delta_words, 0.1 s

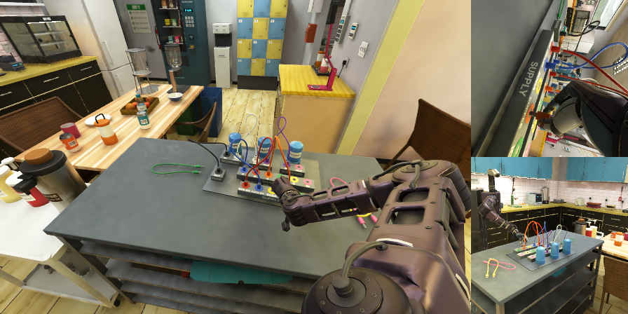R 189 525 482, 56 56 62, -70 -9 71, 4, tips 13 25 105, 14 47 106, 5 38 53, -9 36 47, -18 35 43. Base. Head -37 38. Camera 594, 0 62 79, 100 0 0

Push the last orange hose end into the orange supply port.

R down 2 tipnear 3 ccw 1 tipleft 3 close 4t502514496i503486494m500500500r500499501l500500500 E499500
